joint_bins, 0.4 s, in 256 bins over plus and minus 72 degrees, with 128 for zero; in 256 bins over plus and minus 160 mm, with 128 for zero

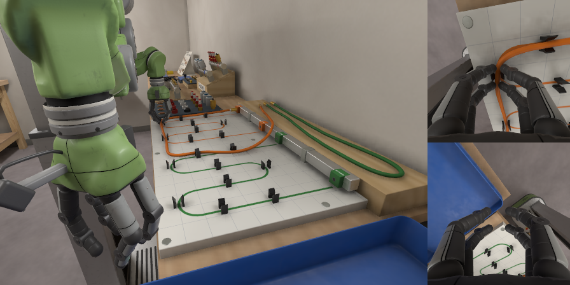R joints 89 -30 87 53 123 144 -107, 86 -575 77, 0 0 -100, -78 62 0, 24, tips 18 -20 147, 18 19 147, -18 20 147, -18 -20 147. L joints -5 -54 20 139 132 132 -53, 184 187 -6, 0 0 -100, 98 -18 0, 5, tips 19 9 147, 18 -12 147, -18 -12 147, -18 7 148. Torso joints 784. Base. Camera 150 -815 299, 24 89 -40, 96 -27 -3

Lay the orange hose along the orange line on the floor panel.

128 128 128 128 128 128 128 50 128 128 128 128 128 128 128 128 128 128 128 128 128 130 123 128 132 121 144 0 128 140 132 128 116 134 128 115 134 128 142 135 128 128 128 128
